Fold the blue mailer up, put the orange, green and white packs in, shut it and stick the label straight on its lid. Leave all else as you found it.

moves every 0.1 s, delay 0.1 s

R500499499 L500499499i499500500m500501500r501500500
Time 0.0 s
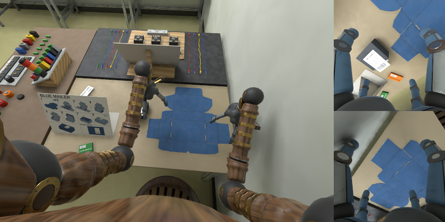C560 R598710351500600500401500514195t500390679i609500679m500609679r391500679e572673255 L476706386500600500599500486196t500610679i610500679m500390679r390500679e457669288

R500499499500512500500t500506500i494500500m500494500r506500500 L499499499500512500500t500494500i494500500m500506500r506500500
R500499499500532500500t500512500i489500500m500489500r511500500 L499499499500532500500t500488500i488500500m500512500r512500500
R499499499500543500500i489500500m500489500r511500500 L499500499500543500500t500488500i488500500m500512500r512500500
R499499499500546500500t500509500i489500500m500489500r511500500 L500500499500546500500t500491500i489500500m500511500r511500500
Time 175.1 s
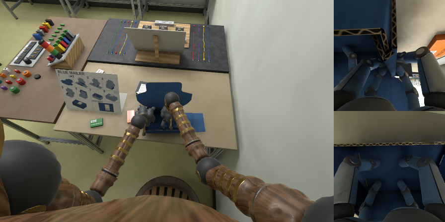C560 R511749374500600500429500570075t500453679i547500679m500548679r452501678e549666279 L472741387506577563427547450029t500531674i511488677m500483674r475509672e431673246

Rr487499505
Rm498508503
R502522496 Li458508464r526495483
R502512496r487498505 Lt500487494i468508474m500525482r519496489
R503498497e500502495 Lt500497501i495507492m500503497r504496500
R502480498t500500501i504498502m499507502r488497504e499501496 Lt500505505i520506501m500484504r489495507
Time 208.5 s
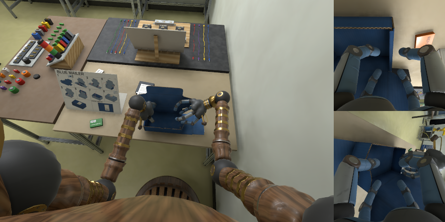C560 R527721370422561491449444565054t500462675i536500675m500536675r465500674e565668273 L471728378502597526424519437075t500547679i547500679m500453679r453500679e445675258

R520501496500504484500t500491503i511500504m500511504r488500504 L521487495483500502500
R520503497500504484500m500524510 L534494495485500502500
R519503497500504484500r473500511 L542503495487500502500
R519503497500504483500t500494502 L532519496491500502500
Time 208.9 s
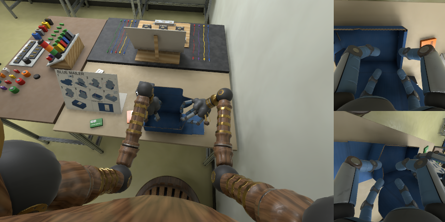C560 R537722369438579496441457568070t500454678i543500678m500544678r457500678e565670268 L483726375500600504424503435075t500547679i547500679m500453679r453500679e459673272

R519502497500504483500 L518535497
R518502496500504484500 L507544497499500500500
R517503496500504483500 L501545498
R517505497500504483500 L498535499500500499500
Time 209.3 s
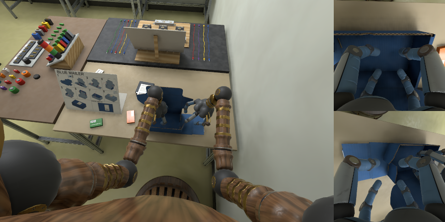C560 R546724369460591500437472572074t500453679i547500678m500547679r453500679e565671265 L489743375499600500424499435075t500547679i547500679m500453679r453500679e462672274

R516508498500504484500 L499523499
R513517498500504487500 L500517499
R508525499500503490500 L500515499
R503529499 L498515498
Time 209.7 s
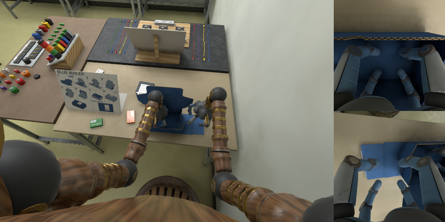C560 R552732369478598502437484576074t500453679i547500678m500547679r453500679e564672264 L489750376500600500424500435074t500547679i547501678m500454678r453501678e462672275

R500528501
R499518502 Lr500499501
R499506501 Lm500498501r500498501
Lm500499501
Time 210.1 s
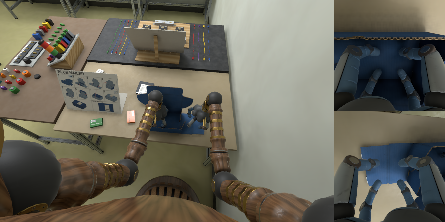C560 R552740370479598502436485576074t500453679i547500678m500547679r453500679e564671264 L489750376500600500424500435074t500548679i547501678m500454678r453501678e462672276

Lt500496499i495499499m500504499r505499499
Lt500493498i491499498m500509498r509499498
Lt500491498i488499497m500512497r512499497
R499499501 Lt500489497i486500496m500513496r513499496
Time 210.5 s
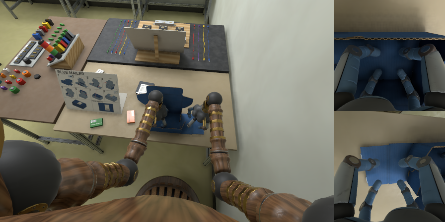C560 R552740370479598502436485576074t500453679i547500678m500547679r453500679e564672264 L488750376499600499424499435067t500546677i541500676m500459676r459500676e462672276

R499499502 Lm500509498
Lt500494499i498500500m500502500r502500500
Lt500497501i504500502m500496503r496500502
Lt500499501i507500503m500493503r493500503
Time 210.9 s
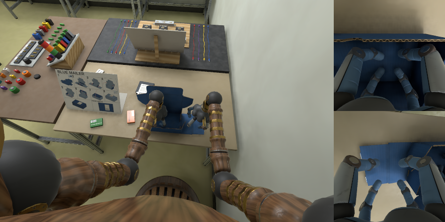C560 R552739370479598502436485576074t500453679i547500678m500547679r453500679e564671265 L488750375497600498424497435057t500544676i534500675m500467674r466500675e463672277

Lt500500502i508500503m500491504r492500503
R493500501 Lt500501502i509500503m500489504r491500503
R481500503499500500500 Li509500503m500489504r491500503
R474500503 Li508500503
R473500502 L500512499t500501502i508500503r493500503
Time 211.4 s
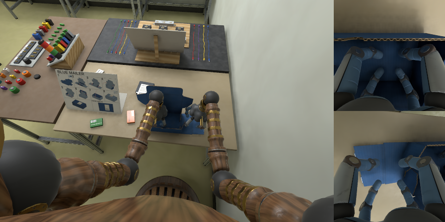C560 R545740371479598501436486576074t500453679i547500678m500547679r453500679e563671266 L488750376498600498424497435062t500545677i538501676m500464675r462500676e463672277

R474499501 Lm500491504r493500503
R475499500
R476500498 Lm500491503
R478500497i501500501
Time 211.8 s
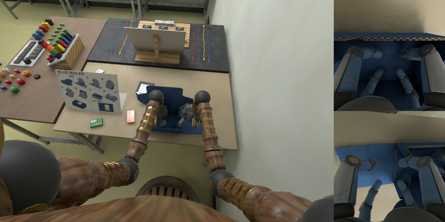C560 R535739371479598501436486576074t500453679i546500678m500547679r453500679e561671267 L488750376498600498424497435063t500546678i539501676m500463676r461501676e463672277

R481500496
R484501495
R495501498
R511500503i502500500
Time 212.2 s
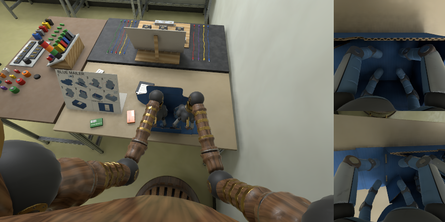C560 R529739369479598501436486576074t500453679i547500679m500547679r453500679e560671266 L488750376498600499424498435064t500545678i540501676m500462676r461501676e463672277

R526499504 Lt500501501i506499502r494499502
R535498502
R540498499502500500500
R543498497504500499500i499500500
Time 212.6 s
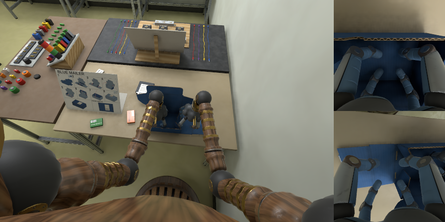C560 R545739370479598503437484576074t500453679i548500679m500547679r453500679e563671265 L488750376498600499424498435065t500546678i540501676m500462676r461501676e463672277

R543498497508501499500
R541499498514501499500
R538501497517501498500
R536501498517501498500
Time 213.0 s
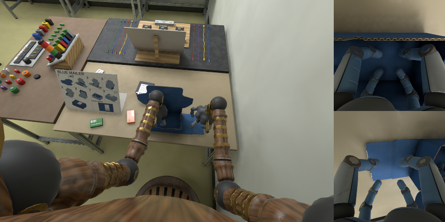C560 R561738370480596520437472572074t500453679i547500679m500547679r453500679e568674252 L488750376498600499424498435065t500546678i540501676m500462676r460501676e463672277

R526500499514501499500
R512500499
hold
hold
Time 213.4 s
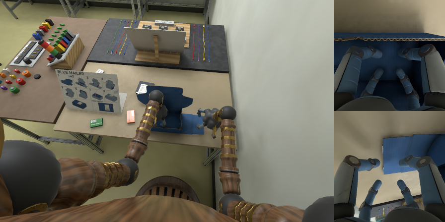C560 R568738371481593532437464569074t500453679i547500679m500547679r453500679e569675245 L488750376498600499424498435065t500545677i540501676m500461676r460500676e463672277

hold
hold
hold
R499501500
hold
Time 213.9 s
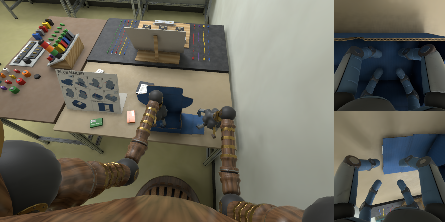C560 R568738370481593532437464569074t500453679i547500679m500547679r453500679e570675245 L488750376498600499424498435065t500546677i540501676m500461676r460500676e463672277

R499501500
hold
hold
R496512500
R493522500
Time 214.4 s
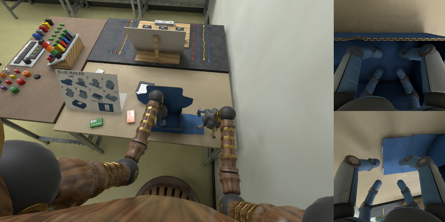C560 R568739371481593532437464569074t500453679i547500679m500547679r453500679e570675245 L488750376498600499424498435065t500546677i540501676m500461676r460500676e463672277

R493520500
R495511500
R495505500
R493503500
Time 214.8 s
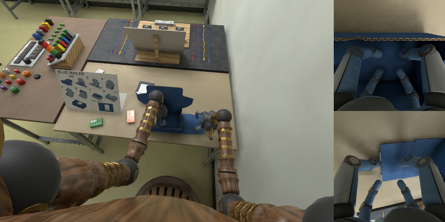C560 R565746371481593532437464569072t500455678i547500679m500547679r453500679e569675245 L488750376498600499424498435065t500545677i540501676m500461676r460500676e463672277

R492502501t500497501
R492501501
R493498500t500497502
R495494499500501501500
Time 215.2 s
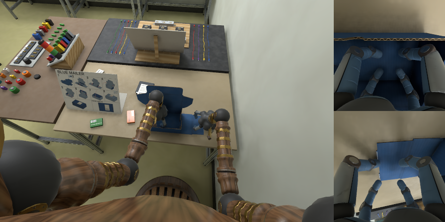C560 R563746371482593532437465569074t500453678i547500679m500547679r453500679e569675246 L488750376498600499424498435065t500546678i540501676m500462676r460501676e463672277

R495488499500503502500
R495485499499504503500 Lt500500501
R496490499499503502500 Lm499493503
Rt500504499 Lt500499501i505499502m499494503r496500502
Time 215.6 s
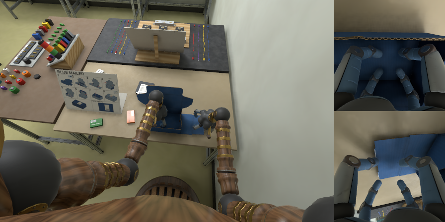C560 R563741371482593532439464571078t500449680i547500679m500547679r453500679e569675245 L488750376498600499424498435065t500546678i540501676m501461676r460500676e462672277

R496500499 Li504499502
Rt500505498
R496498499499502502500
R493490500499508504500t500506498 Li505499502r495499502
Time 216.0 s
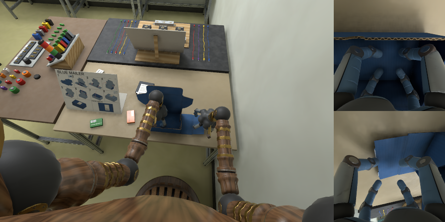C560 R563740371482593532441464572076t500451679i547500679m500547679r453500679e569675245 L488750376498600499424498435065t500546678i540502676m501462676r460501676e462672277

R489481501498513505500 Lt500500501
R484479502497515506500t500506498 Lm499493503
R479484503496515507500 Li506498502
R472495503498510506500 Lr494499502
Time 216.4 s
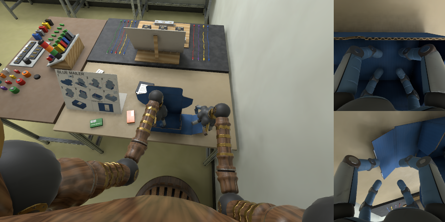C560 R559732372483593532457464583072t500455677i547500679m500547679r453500679e568674247 L488750376498600499424498435065t500546678i540502676m500462676r460501676e462672277

R468506503t500502501
R475511503501502503500t500499503
R487513504t500492506 Lm500493503
Rt500495502
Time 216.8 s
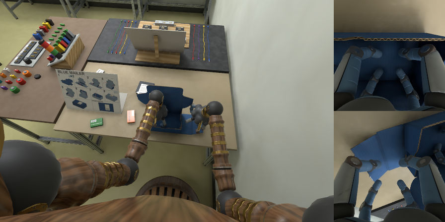C560 R551734373482593531461464585071t500456678i547500679m500547679r453500679e568674248 L489750376498600499424498435065t500546678i541501676m501461676r459500676e463672277

R500499499
Lr495500502
Rt500499500 Li504499502
R500499500500500500500 Lt500500501
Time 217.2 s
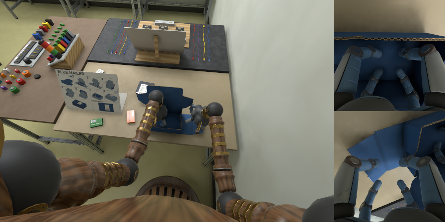C560 R551733373481593532461463584074t500453679i547500679m500547679r453500679e568674247 L488750376498600499424498435065t500546678i541501676m501461676r459500676e463672277

hold
R500499500
hold
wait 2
R515496497500498499500
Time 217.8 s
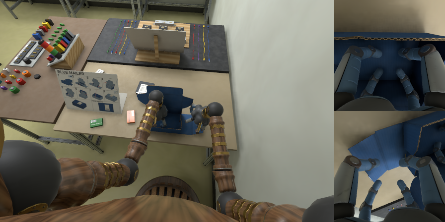C560 R551733373481593532461463584074t500453679i547500679m500547679r453500679e568674247 L488750376498600499424498435065t500546678i541501676m501461676r459500676e463672277

R528493494501494498500
R527496493502489496500
R520502494503486495500
R513512494503487495500
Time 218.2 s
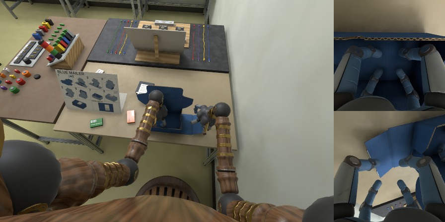C560 R562732371481593532447463576074t500453679i547500679m500547679r453500679e569675245 L488750376498600499424498435065t500546678i541501676m501461676r459500676e463672277

R507520496502490496500
R499520500500499499500
R493515503499508502500
R489509505498513504500
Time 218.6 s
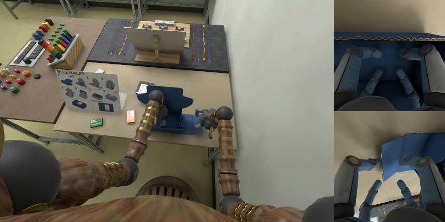C560 R563739370481593532443463573074t500453679i547500679m500547679r453500679e569675244 L488750376498600499424498435065t500546678i541501676m501461676r459500676e463672277

R486502505497515505500
R485494504497512504500
R484489503498508503500
R482486503
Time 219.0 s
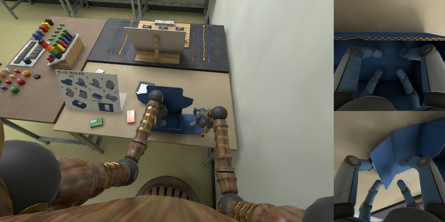C560 R557739372482593532460463584074t500453679i547500679m500547679r453500679e568674246 L488750376498600499424498435065t500546678i541501676m501461676r459500676e463672277

R480487502
R486492501
R495497501
Rt500501499
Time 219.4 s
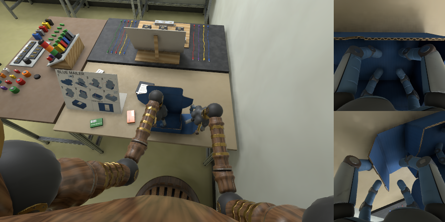C560 R551734372482593532462463585075t500452679i547500679m500547679r453500679e568674246 L488750376498600499424498435065t500546678i541501676m501461676r459500676e463672277

hold
R500501500
R500507502
R500515503
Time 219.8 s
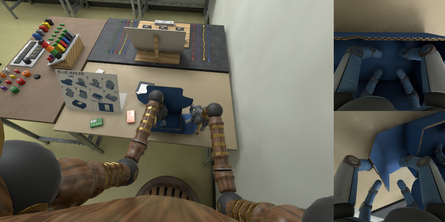C560 R551737373481593532461463585074t500453678i547500679m500547679r453500679e568674247 L488750376498600499424498435065t500546678i541501676m501461676r459500676e463672277

R498517503
R497517502t500501500
R497516501501499500500
R496514500
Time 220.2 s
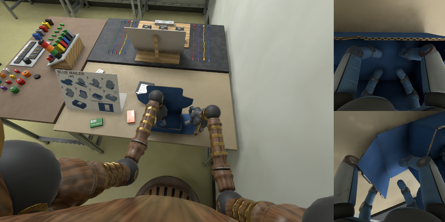C560 R550743374481593532461463584074t500453678i547500679m500547679r453500679e568674248 L488750376498600499424498435065t500546678i541501676m501461676r459500676e463672277

R492509498
R489501498
R490493498500498501500
R491487499500496503500
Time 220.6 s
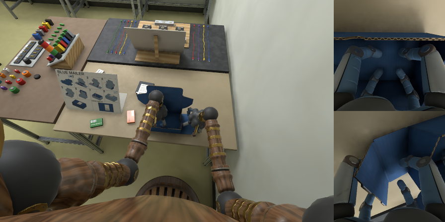C560 R547744373480593532459463583074t500453679i547500679m500547679r453500679e567674247 L488750376498600499424498435065t500546678i541501676m501462676r459500676e463672277

R492485500501495503500t500501500
R492485500501494503500
R492485500500494504500
R492486500500495504500t500502500
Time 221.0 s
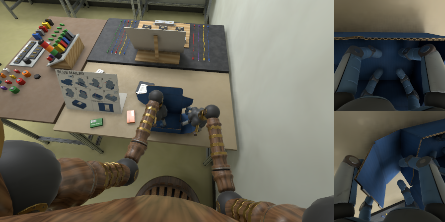C560 R544738373473591530454460579075t500452679i547500679m500547679r453500679e568674248 L488750376498600499424498435065t500546678i541501676m501461676r459500676e463672277

R495491500
R498497500499499501500
hold
R500499500500500500500
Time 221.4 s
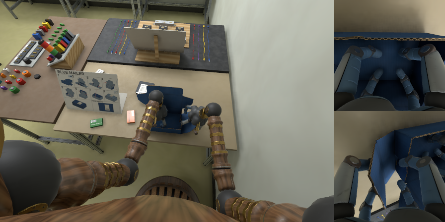C560 R543736373470591529453459578075t500453679i547500679m500547679r453500679e567674249 L488750376498600499424498435065t500546678i541501676m501461676r459500676e463672277

hold
R499499500
R495495500500498502500t500502499
R490489499499495503500
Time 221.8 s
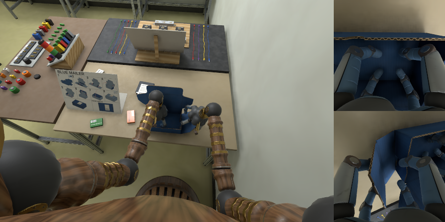C560 R542735373469590529452458577074t500453679i547500679m500547679r453500679e567674249 L488750376498600499424498435065t500546678i541501676m501461676r459500676e463672277

R488487500499494503500
R487488500499494504500
R486490500499494504500
R487491501499494504500
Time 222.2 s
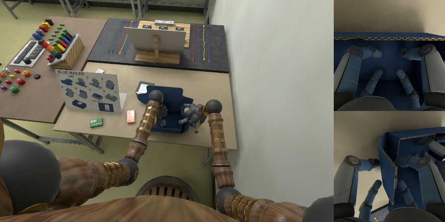C560 R536729373461589524447456573074t500453679i547500679m500547679r453500679e567674251 L488750376498600499424498435065t500546678i541501676m501461676r459500676e463672277

R491494501499496502500
hold
hold
R500500500500500501500
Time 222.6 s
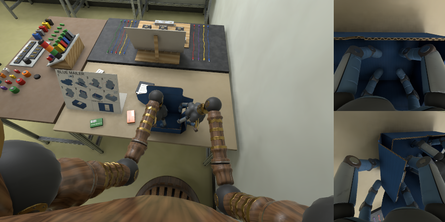C560 R534728373459589523445457572074t500453679i547500679m500547679r453500679e567674253 L488750376498600499424498435065t500546678i541501676m501461676r459500676e463672277

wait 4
R499500500
Rt500501500
R498500500
hold
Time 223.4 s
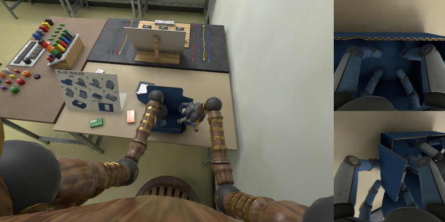C560 R534728373459588523446456571074t500453679i547500679m500547679r453500679e567674253 L488750376498600499424498435065t500546678i541501676m501461676r459500676e463672277

hold
hold
R510500499
R520499498
R525492497
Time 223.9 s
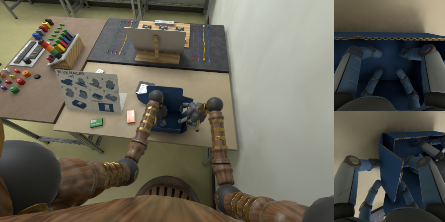C560 R538728372459588523446456571074t500453679i547500679m500547679r453500679e567674253 L488750376498600499424498435065t500546678i541501676m501461676r459500676e463672277

R524483497
R521474498
R519469499t500499500
R522470498498500500500
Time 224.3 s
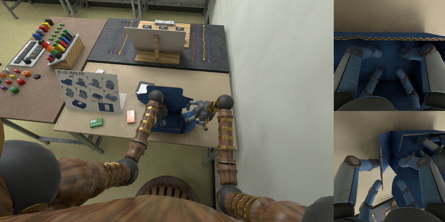C560 R548717372459588523446456571073t500454679i547500679m500547679r453500679e568674253 L488750376498600499424498435065t500546678i541501676m501461676r459500676e463672277

R527476497495499500500
R534493497492498501500e499496523
R539511497490497501500 Li505499502
R538522497489497501500
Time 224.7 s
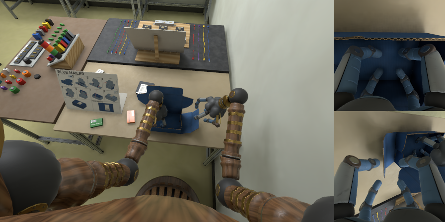C560 R562714370457589513444462574074t500453679i547500679m500547679r453500679e568672262 L488750376498600499424498435065t500546678i541501676m501461676r459500676e463672277

R537524496490498501500
R522515497493498500500
hold
hold
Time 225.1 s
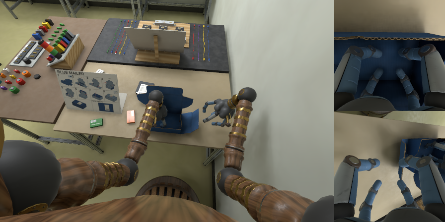C560 R572721368456590503443469576074t500453679i547500679m500547679r453500679e570670269 L488750376498600499424498435065t500546678i541501676m501462676r459500676e462672276

hold
R498516500501501503500
R496532500501500508500
R494537499501500510500
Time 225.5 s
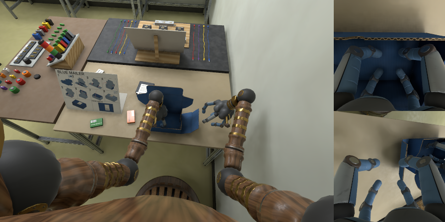C560 R572727369451587504444466576074t500453679i547500679m500547679r453500679e570670269 L488750376498600499424498435065t500546678i541501676m501462676r459500677e463672277

R492532500501501509500
R486517500501501508500
R481502501501500507500
R479496502502500506500
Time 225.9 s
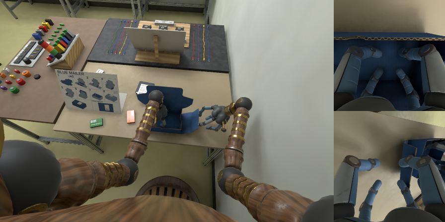C560 R564735369439579505450458576074t500453679i547500679m500547679r453500679e571670269 L488750376498600499424498435065t500546678i541501676m501462676r459500676e462672276

R479495502502500507500
R479495502501500509500
R479495502501500510500
R478496502501500510500
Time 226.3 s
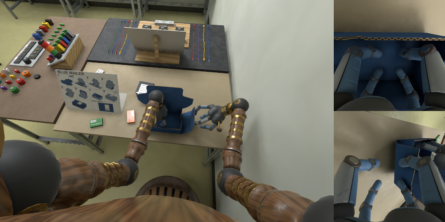C560 R556733370431572506455451575074t500453679i547500679m500547679r453500679e570671268 L488750376498600499424498435065t500546678i541501676m501462676r459500676e463672277

R478497502501500510500
R478500502501500510500
R477502502501500510500
R477503503501500509500
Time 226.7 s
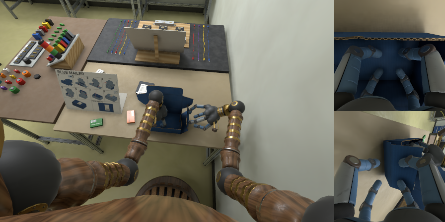C560 R546732371421561506463444574074t500453679i547500679m500547679r453500679e569670269 L488750376498600499424498435065t500546678i541501676m501462676r459500676e463672277

R477503503501500508500
R478501502500500502500
R480499501499500495500m499501500
R482497501499500488500
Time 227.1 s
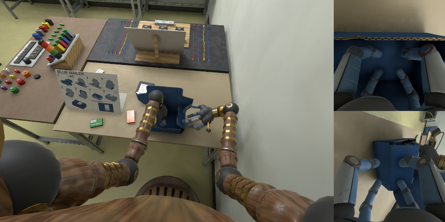C560 R537732371419558506465443574075t500453679i547500679m501547679r453500679e568670268 L488750376498600499424498435065t500546678i541501676m501462676r459500676e462672276

R483497501499500484500
R482498502498500482500
R482501502498500482500m499500500
R482505502498500482500m499500500
